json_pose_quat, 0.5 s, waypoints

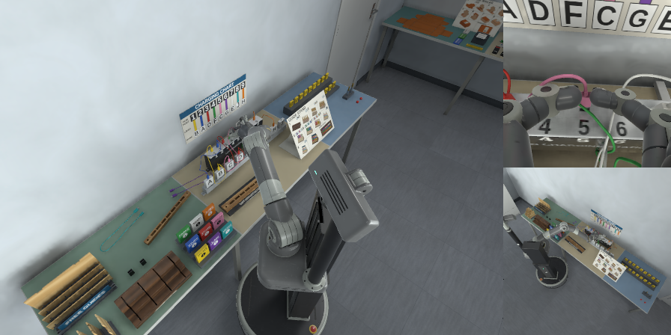R 375 -809 170, 70 -55 -45, -61 -79 2, 8, tips 0 -18 159, 30 121 160, 0 13 161, -30 121 160. Base. Camera 154 574 1442, 5 -64 -76, -100 -7 0
{"arm": {"position": [0.375, -0.809, 0.170], "rotation": [0.178, 0.809, -0.269, 0.492], "gripper": 0.008, "thumb": [0.000, -0.018, 0.159], "index": [0.030, 0.121, 0.160], "middle": [0.000, 0.013, 0.161], "ring": [-0.030, 0.121, 0.160]}, "base": [0.000, 0.000, 0.000]}

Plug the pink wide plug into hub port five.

{"arm": {"position": [0.374, -0.809, 0.160], "rotation": [0.178, 0.810, -0.267, 0.490], "gripper": 0.000, "thumb": [0.000, -0.003, 0.149], "index": [0.030, 0.124, 0.158], "middle": [0.000, -0.010, 0.147], "ring": [-0.030, 0.121, 0.159]}}
